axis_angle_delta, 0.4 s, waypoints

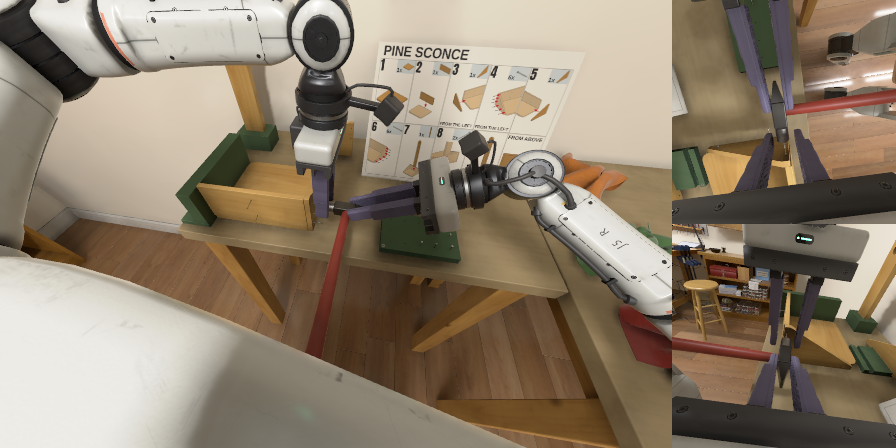R 426 87 92, -14 89 -44, 99 16 0, 21. L 415 148 96, 0 4 -100, -99 -16 0, 34. Base. Head 20 52. Camera 141 24 414, 58 21 -79, 34 -94 0

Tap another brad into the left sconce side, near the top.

right position: -0.3 0.6 0.1; rotation: 0.73 0.63 0.26 0.8; gripper: 0.0
left position: 0.3 -1.2 -0.3; rotation: -0.81 -0.58 -0.01 0.2
base: 0.0 0.0 0.0
head: -0.1 0.0
